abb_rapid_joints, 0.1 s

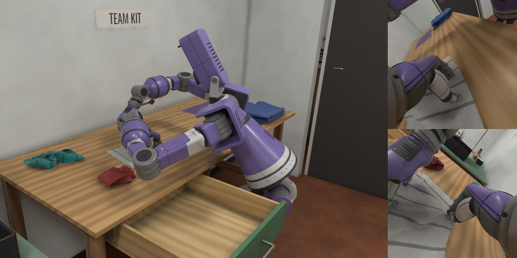R joints 138 36 -100 95 108 -48 -14, 561 -13 875, 1 3 -100, 36 93 3, 0, tips 15 38 125, 22 50 126, 5 50 126, -13 47 122. L joints 99 43 -59 115 104 -81 -45, 409 53 823, -1 -2 -100, 38 92 -2, 52, tips 15 -14 125, 21 -81 125, 4 -81 125, -13 -81 122. Torso joints 264. Base. Camera -69 1446 1491, 19 -92 -35, -98 -21 3
T_ROB_R: MoveAbsJ [138.0,35.8,-100.2,95.3,108.1,-47.8,-14.2], vmax, fine, tool0;
T_ROB_R: g_MoveTo 0.0;
T_ROB_R: Set_thumb [14.9,38.4,125.2];
T_ROB_R: Set_index [21.6,50.1,125.6];
T_ROB_R: Set_middle [4.7,49.8,125.6];
T_ROB_R: Set_ring [-12.7,47.1,121.8];
T_ROB_L: MoveAbsJ [99.3,42.6,-59.5,114.8,104.0,-81.3,-45.5], vmax, fine, tool0;
T_ROB_L: g_MoveTo 52.0;
T_ROB_L: Set_thumb [15.0,-13.7,124.6];
T_ROB_L: Set_index [21.1,-80.6,125.4];
T_ROB_L: Set_middle [4.0,-80.9,125.4];
T_ROB_L: Set_ring [-12.5,-80.8,121.6];
Set_torso [264.1];
Set_base [0.0,0.0,0.0];

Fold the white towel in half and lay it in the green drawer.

T_ROB_R: g_MoveTo 0.6;
T_ROB_R: Set_thumb [19.3,75.7,106.6];
T_ROB_R: Set_index [18.4,28.1,114.8];
T_ROB_R: Set_middle [4.9,40.0,119.9];
T_ROB_L: MoveAbsJ [98.4,43.0,-59.7,114.9,103.1,-80.5,-45.6], vmax, fine, tool0;
T_ROB_L: g_MoveTo 52.2;
T_ROB_L: Set_thumb [15.2,-13.4,124.6];
T_ROB_L: Set_index [21.1,-80.5,125.5];
T_ROB_L: Set_middle [3.9,-81.1,125.3];
T_ROB_L: Set_ring [-12.5,-81.0,121.7];
Set_base [-0.1,-0.1,0.0];
